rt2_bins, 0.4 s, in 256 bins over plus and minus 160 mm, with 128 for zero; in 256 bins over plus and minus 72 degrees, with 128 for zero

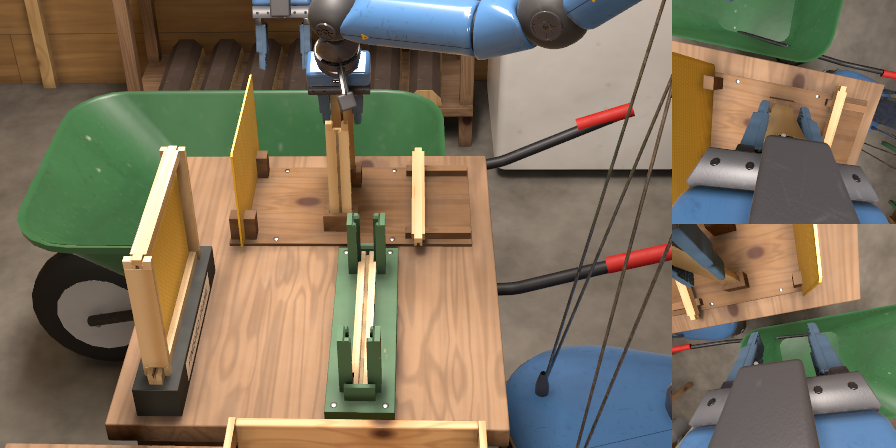R 582 -344 162, 10 33 -94, 95 -30 0, 60. L 520 -207 129, -10 -33 -94, -96 29 0, 38. Base. Camera 868 1287 1052, -17 -78 -60, -97 24 -4

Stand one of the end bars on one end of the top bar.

0 128 128 128 128 128 128 92 128 128 139 128 128 128 255 128 128 128
